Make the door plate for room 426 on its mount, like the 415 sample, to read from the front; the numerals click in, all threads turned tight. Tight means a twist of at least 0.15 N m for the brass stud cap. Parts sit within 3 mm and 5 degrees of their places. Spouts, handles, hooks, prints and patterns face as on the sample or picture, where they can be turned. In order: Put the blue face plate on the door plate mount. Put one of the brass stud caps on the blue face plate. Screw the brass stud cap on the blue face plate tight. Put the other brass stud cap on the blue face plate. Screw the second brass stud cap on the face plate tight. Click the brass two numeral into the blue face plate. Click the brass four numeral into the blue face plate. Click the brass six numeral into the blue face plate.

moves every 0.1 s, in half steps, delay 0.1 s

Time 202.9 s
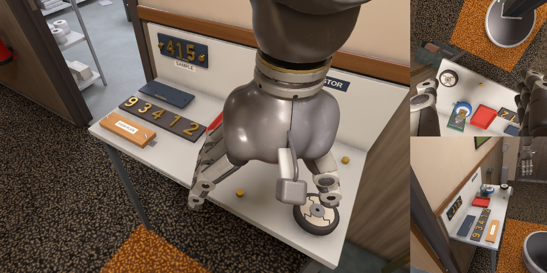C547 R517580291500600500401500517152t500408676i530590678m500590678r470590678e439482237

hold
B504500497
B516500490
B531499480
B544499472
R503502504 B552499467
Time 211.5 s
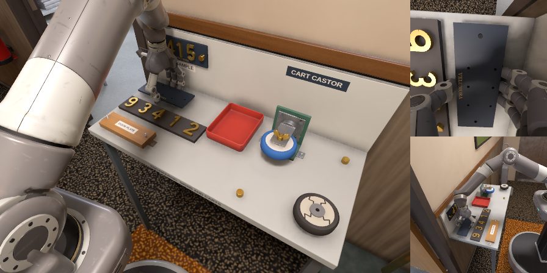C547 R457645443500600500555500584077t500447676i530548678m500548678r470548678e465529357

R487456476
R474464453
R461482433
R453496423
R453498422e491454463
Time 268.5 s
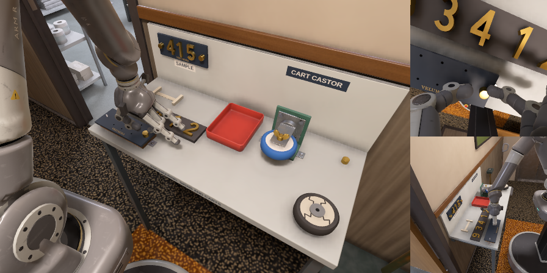C547 R446643386501600501596500472025t500478658i530625657m500526661r470625657e443494328

R457500482t500499500m500491498
R472502488m500487497
R500502484m500483495
R530500484m500488496
R547500490m500497499
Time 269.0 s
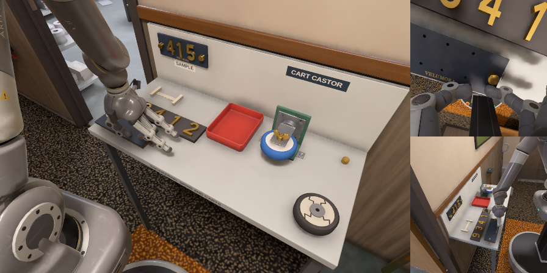C547 R441644379501600500596500471018t500477658i530625657m500519659r470625657e441492325

R535502505m500503501
R515502520497500496500m500505502
R503502524497500494500
R503504520499500494500
R504504512499500496500m500501500
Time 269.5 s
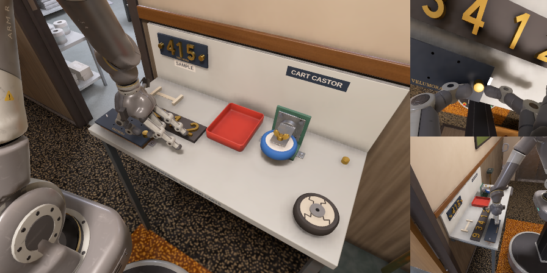C547 R447644382503600499596497471020t500477658i530625657m500520660r470625657e443493327

Rt500503500m500497500
Rt500506500m500495500
Rt500505500m500495500
Rt500501499m500497498
Rt500509494i500495505m500483490r500497502
Rt500517489i500493506m500472481r500493506
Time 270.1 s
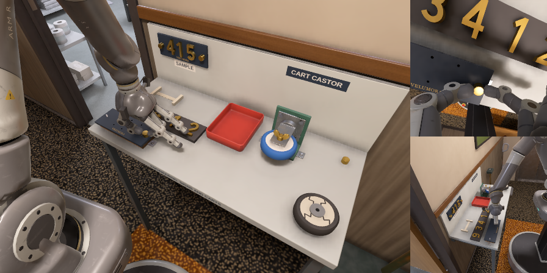C547 R448644384504600499596496471016t500479658i530625657m500519661r470625657e442494329

R500500500500502500500t500521487i500493506m500468477r500493506
R500498500500530500500i500490508m500469478r500492506
R500498498500566500500t500521488i500493505m500468478r500492506
R500500498500586500500t500521487i500495503r500492506e484500504
R497500496500590500500i500498501r500492505
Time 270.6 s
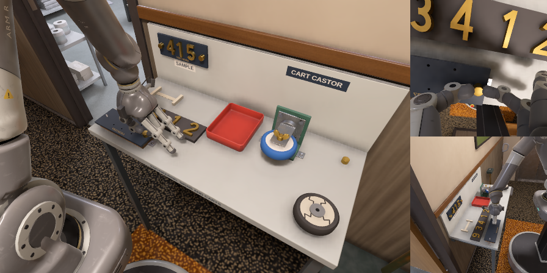C547 R448644384503600498586496449012t500481657i530611668m500517659r470614666e440494329

R498502498500592500500i500501499r500492505
R496502497500588500500
R494504497498560498500r500493504
R491506495498524500500
hold
